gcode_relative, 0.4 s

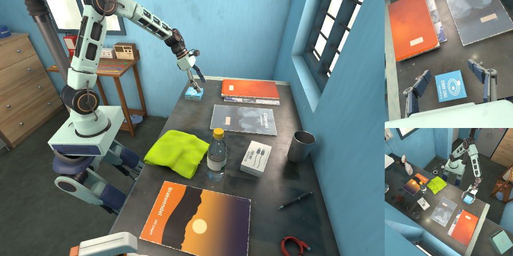R 498 340 83, 50 -9 -86, -19 -98 0, 108. Base. Camera 525 -654 614, -7 76 -64, 100 6 -3

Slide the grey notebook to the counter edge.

G91 G1 X76.1 Y-48.1 Z6.8 A0.1 B-2.1 C0.7 S99.2
